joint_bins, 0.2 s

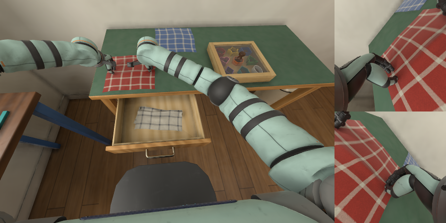R joints 80 14 -52 63 55 -92 87, 657 35 810, 0 -1 -100, 100 0 0, 4, tips 14 36 99, 17 50 102, 4 57 103. L joints 99 59 -101 86 74 -49 81, 663 226 812, 0 0 -100, -100 0 0, 17, tips 14 -28 102, 18 -56 104, 4 -60 104. Torso joints 164. Base. Head -5 50. Camera 187 -6 1256, 45 -6 -89, -9 -100 2

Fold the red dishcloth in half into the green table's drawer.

129 128 128 127 128 129 127 116 127 118 131 128 135 130 128 132 130 128 128 128 127 128 128 128 49 128 130 129 128 127 128 128 128 128 128 128 128 128 128 128
